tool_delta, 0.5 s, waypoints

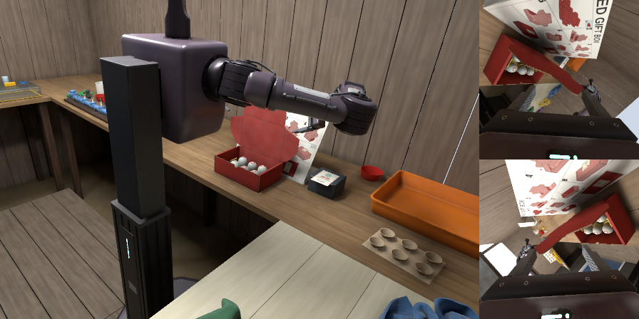R 258 399 1217, -63 49 61, -5 75 -65, 92. L 2 398 1438, 69 49 -53, 64 -75 14, 92. Base. Camera 698, 3 44 90, 100 -6 0

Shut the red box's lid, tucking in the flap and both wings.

R500499554500500492490 L499500553499501506490 B500500500
